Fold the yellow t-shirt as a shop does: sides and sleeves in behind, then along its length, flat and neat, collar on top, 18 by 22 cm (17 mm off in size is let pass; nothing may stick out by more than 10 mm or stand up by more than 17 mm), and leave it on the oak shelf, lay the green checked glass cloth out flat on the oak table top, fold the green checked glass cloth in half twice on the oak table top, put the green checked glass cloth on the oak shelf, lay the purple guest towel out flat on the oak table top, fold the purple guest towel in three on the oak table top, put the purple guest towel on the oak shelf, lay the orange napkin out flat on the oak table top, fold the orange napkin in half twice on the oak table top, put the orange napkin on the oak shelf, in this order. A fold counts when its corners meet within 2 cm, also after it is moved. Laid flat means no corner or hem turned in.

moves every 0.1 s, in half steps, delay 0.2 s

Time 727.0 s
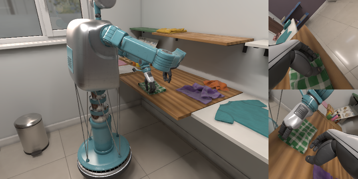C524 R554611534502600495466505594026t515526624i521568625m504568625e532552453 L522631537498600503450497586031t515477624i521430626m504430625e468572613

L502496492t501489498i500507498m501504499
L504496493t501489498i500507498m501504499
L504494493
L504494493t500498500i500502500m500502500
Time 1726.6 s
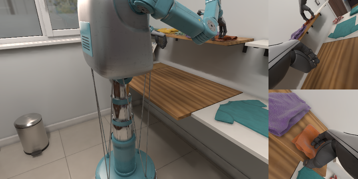C524 R626537525500600500587500550053t515512625i521581625m504580625e575520453 L548558568526597495405526517000t511455621i523453624m502449626e446519604

hold
Ri499500500
R500502500
R500500500
R500496500500500500500
R500490500501500498500i501500500
R500484500m501501500
R501480498501500498500m500499500
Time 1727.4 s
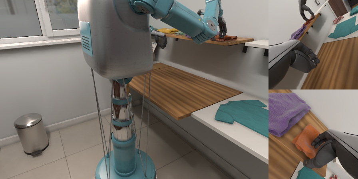C524 R626537525500600500587500550054t515512625i520581625m504582626e576520454 L548558568526597495405526517000t511455621i523453624m502449626e446519604

R500478500502500497500
R499478497502500497500
R497478494503500495500
R496476486505500491500
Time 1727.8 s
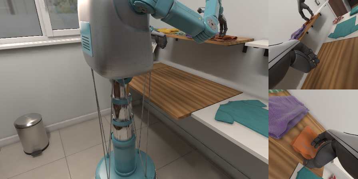C524 R626533525502600501587498549054t515512625i521581625m504582626e576519454 L548558568526597495405526517000t511455621i523453624m502449626e446519604

R494472478508500486500
R491468472510500483500
R489472466510500483500
R491476460510500483500
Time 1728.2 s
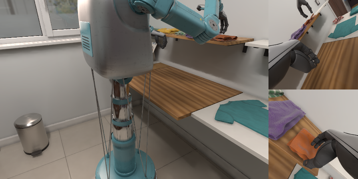C524 R625528523509599505586490549054t515512625i521581625m504582626e577520450 L548558568526597495405526517000t511455621i523453624m502449626e446519604

R489482455510498483500
R487488446510498483500
R487492442510498483500
R487494442511498481500
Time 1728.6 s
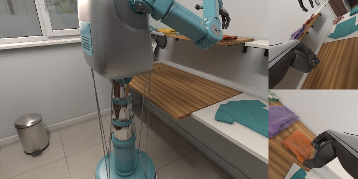C524 R624522515522597513584475548054t515512625i521581625m504582626e576525440 L548558568526597495405526517000t511455621i523453624m502449626e446519604

R488494445510500483500
R489494450508500486500
R492496461506500490500e485506445
R495498476504500493500
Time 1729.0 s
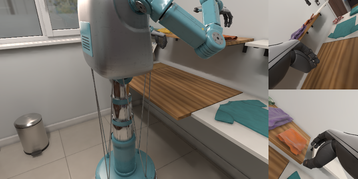C524 R621520502535591521579459546054t515512625i521581625m504582626e572531425 L548558568526597495405526517000t511455621i523453624m502449626e446519604

R497498489502500497500
hold
hold
hold
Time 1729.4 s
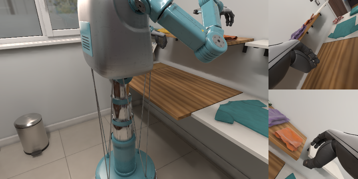C524 R620519497540588524576453545054t515512625i521581625m504582626e570532417 L548558568526597495405526517000t511455621i523453624m502449626e446519604

Rt509492500
Rt514484500m500499499
Rt514482499
Rt514484498
R501500498t514488496
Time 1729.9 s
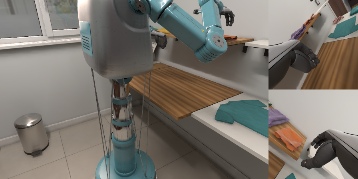C524 R620519497540588524576453545061t523505625i521581625m504581626e570532417 L548558568526597495405526517000t511455621i523453624m502449626e446519604

Rt515492496
Rt516496495
Rt517499495
Rt517501494
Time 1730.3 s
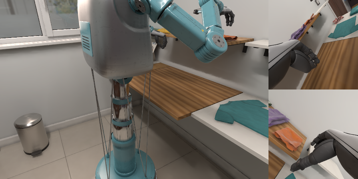C524 R620519497540588524576453545078t541488621i521581625m504581625e570532416 L548558568526597495405526517000t511455621i523453624m502449626e446519604

Rt516501494
Rt515502494
Rt513502494
Rt515503492
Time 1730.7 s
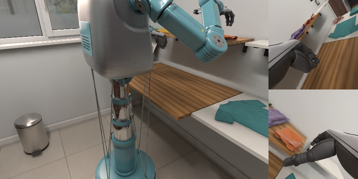C524 R620519497540588524576453545078t562487615i521581625m504581625e570532416 L548558568526597495405526517000t511455621i523453624m502449626e446519604

R501500505t516503490
R503500511t515503490
R509498521t514504489
R513498533499500502500t513505489
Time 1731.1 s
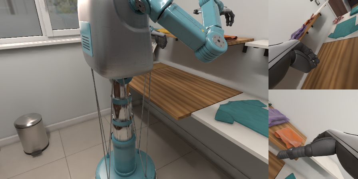C524 R621519497540589524576453545075t580490605i521581625m504581625e570532417 L548558568526597495405526517000t511455621i523453624m502449626e446519604

R519498543498500503500t512505488
R519498550498502503500t511505488
R521496551498502503500t510505488
R521496551t509504489
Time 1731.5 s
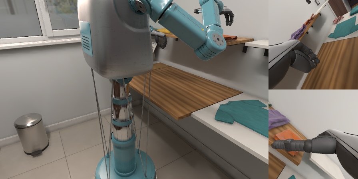C524 R623519503539589523577455545070t598496591i521581625m504581625e572531424 L548558568526597495405526517000t511455621i523453624m502449626e446519604

R524500551499500502500t508505489
R525504549498500503500t508506488
R526508547498500503500
R530512545498500503500
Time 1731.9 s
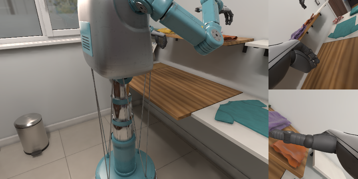C524 R628519514537590521578457545064t609501576i521581625m504581625e574528435 L548558568526597495405526517000t511455621i523453624m502449626e446519604

R531514543
R531514543499500502500
R526514538499500502500
R522512534499500502500
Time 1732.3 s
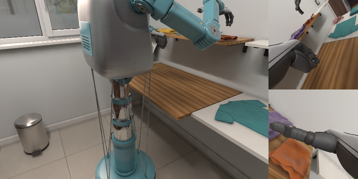C524 R634521524534592520580461546060t615506568i521581625m504581625e575524445 L548558568526597495405526517000t511455621i523453624m502449626e446519604

R515506522499500502500
R509504512
hold
hold
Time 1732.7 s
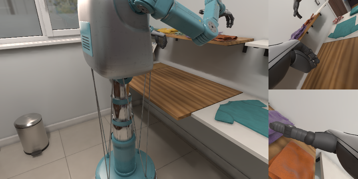C524 R639524531533593518580463546060t615506567i521581625m504581625e576521452 L548558568526597495405526517000t511455621i523453624m502449626e446519604

hold
R500504500
R502508501499500502500
R502514501497500505500
R502520501497500505500
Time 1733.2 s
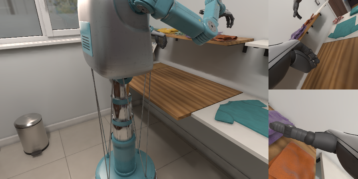C524 R639524532533593518580462546060t615506567i521581625m504581625e575521452 L548558568526597495405526517000t511455621i523453624m502449626e446519604

R503526502496500507500
R503530502495500509500
R503526502498500508500
R503524502499500506500
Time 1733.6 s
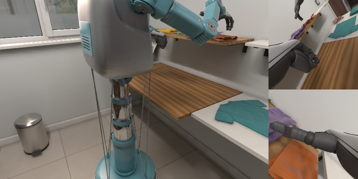C524 R640528532529594516582467547060t615506567i521581625m504581625e575521453 L548558568526597495405526517000t511455621i523453624m502449626e446519604

R503520502497500505500
R503516502
R503512502
R505510503
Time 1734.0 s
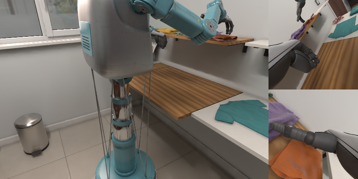C524 R640534532524596514583472548060t615506567i521581625m504581625e575521455 L548558568526597495405526517000t511455621i523453624m502449626e446519604

R507506504
R507504504
R507506504
R507506504
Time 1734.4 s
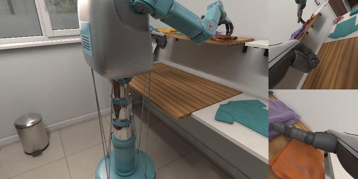C524 R641536533524596514583473548060t615506567i521581625m504581625e574521455 L548558568526597495405526517000t511455621i523453624m502449626e446519604

R509504505
R509504505
R507504504
R505502503
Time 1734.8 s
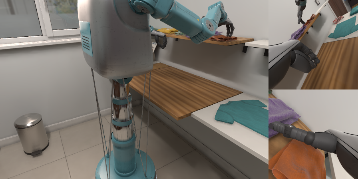C524 R643537534524596514583473548060t615506567i521581625m504581625e574520457 L548558568526597495405526517000t511455621i523453624m502449626e446519604

R503502502
hold
R502500501
hold
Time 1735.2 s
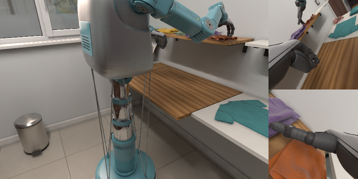C524 R644538535524596514583473548060t615506567i521581625m504581625e574519458 L548558568526597495405526517000t511455621i523453624m502449626e446519604

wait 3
R500502500
R500504500
R500506500
R500506500
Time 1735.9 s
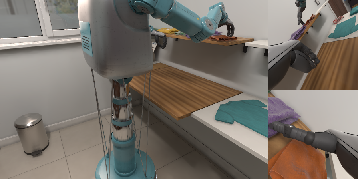C524 R644538535524596514583472548060t615506567i521581625m504581625e574519458 L548558568526597495405526517000t511455621i523453624m502449626e446519604

R500506500
R500506500
R500508500
R502508501
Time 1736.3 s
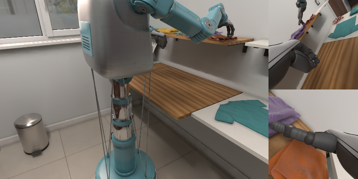C524 R644539535524596514583472548060t615506567i521581625m504581625e574519458 L548558568526597495405526517000t511455621i523453624m502449626e446519604

hold
R500504500
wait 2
R500502500
R500500500
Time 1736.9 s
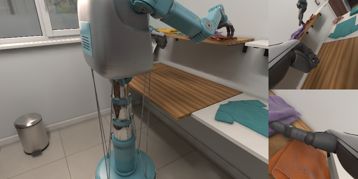C524 R645540535524596514583472548060t615506567i521581625m504581625e574520458 L548558568526597495405526517000t511455621i523453624m502449626e446519604

R503494499
R503488499
R500482500
R500480500
R501480498
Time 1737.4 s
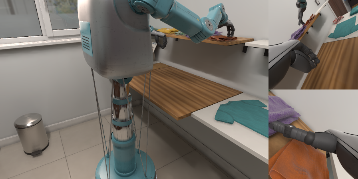C524 R645539535524596514583472548060t615506567i521581625m504581625e574519458 L548558568526597495405526517000t511455621i523453624m502449626e446519604

R502482497
R503484488
R504488481
R504492472
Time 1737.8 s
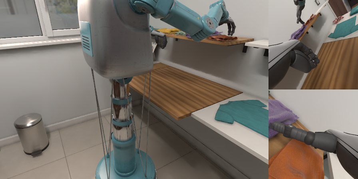C524 R645534534524596514583472548060t615506567i521581625m504581625e575518458 L548558568526597495405526517000t511455621i523453624m502449626e446519604

R505494471e510502471
R505496471
R503496474
R502496480
